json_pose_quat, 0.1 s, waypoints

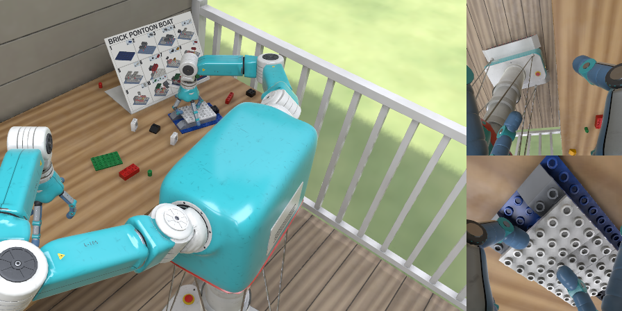R 467 -441 47, 0 -1 -100, -48 -88 0, 40, tips 0 -27 111, 96 0 109, 0 27 111, -91 0 113. L 331 331 301, 1 0 -100, 87 49 0, 73, tips 0 43 123, 94 0 111, 0 -43 123, -93 0 111. Base. Camera -287 727 1134, 30 -66 -68, -86 -50 10
{"right": {"position": [0.467, -0.441, 0.047], "rotation": [0.003, 0.969, -0.249, 0.002], "gripper": 0.040, "thumb": [0.000, -0.027, 0.111], "index": [0.096, 0.000, 0.109], "middle": [0.000, 0.027, 0.111], "ring": [-0.091, 0.000, 0.113]}, "left": {"position": [0.331, 0.331, 0.301], "rotation": [0.003, 0.505, 0.863, 0.001], "gripper": 0.073, "thumb": [0.000, 0.043, 0.123], "index": [0.094, 0.000, 0.111], "middle": [0.000, -0.043, 0.123], "ring": [-0.093, 0.000, 0.111]}, "base": [0.000, 0.000, 0.000]}

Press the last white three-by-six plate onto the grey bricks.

{"right": {"position": [0.467, -0.441, 0.053], "rotation": [0.006, 0.962, -0.271, 0.004], "gripper": 0.049, "thumb": [0.000, -0.032, 0.113], "middle": [0.000, 0.034, 0.115], "ring": [-0.093, 0.000, 0.111]}, "left": {"position": [0.331, 0.330, 0.301], "rotation": [-0.003, 0.505, 0.863, 0.002], "index": [0.097, 0.000, 0.109], "ring": [-0.095, 0.000, 0.109]}}
